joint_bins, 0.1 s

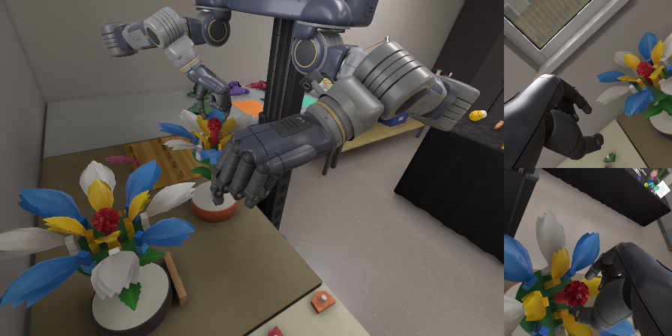R joints 19 82 -79 104 113 -78 -54, 281 45 347, 3 4 -100, -73 68 0, 24, tips 14 19 124, 15 74 125, 7 43 69, -10 42 60, -22 40 55. L joints 87 83 -77 92 107 -51 -28, 522 379 405, 31 -15 -94, -84 41 -35, 19, tips 15 -23 125, 15 -71 126, 7 -44 75, -10 -40 66, -21 -39 59. Torso joints 717. Base. Camera 701 549 625, -63 -53 -57, -68 73 9

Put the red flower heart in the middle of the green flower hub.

128 128 128 128 128 128 128 47 128 129 128 128 128 128 128 128 128 128 128 128 128 128 128 128 128 128 128 128 128 128 50 128 128 128 128 128 128 128 128 128 128 128 128 128 128 128 128 128 128 128
